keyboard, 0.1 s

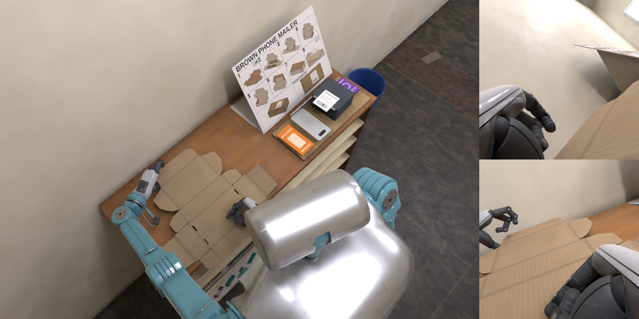R -107 1199 420, -84 50 -19, -22 0 98, 0, tips 21 44 80, 17 48 124, 6 44 74. L -346 1167 582, 26 69 68, -24 73 -64, 29, tips 16 -17 107, 16 -78 108, 6 -44 74. Base. Camera 1223, -5 88 47, 100 6 0

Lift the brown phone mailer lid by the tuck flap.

R> f3 L> x1
